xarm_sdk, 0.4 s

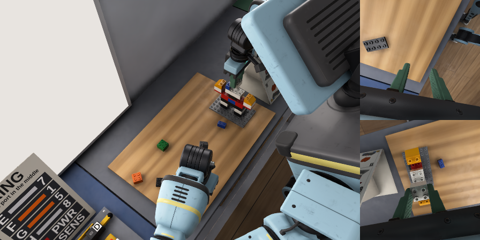R 464 -118 911, 0 1 -100, 2 100 1, 31. L 359 261 833, -1 0 -100, -99 -16 1, 42. Base. Camera 154 535 1741, 37 -41 -83, -79 -61 -6
right.set_servo_cartesian([464.0, -118.4, 911.3, 179.5, 0.0, 179.1])
right.set_gripper_position(236)
left.set_servo_cartesian([358.8, 261.4, 832.9, 179.4, -0.1, -80.5])
left.set_gripper_position(321)
base.move(0.0, 0.0, 0.0)

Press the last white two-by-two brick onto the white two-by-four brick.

right.set_servo_cartesian([464.0, -118.4, 909.3, 179.5, 0.0, 178.6])
right.set_gripper_position(4)
left.set_servo_cartesian([358.7, 261.5, 832.8, 179.4, -0.1, -80.5])
base.move(0.1, -0.1, 0.0)
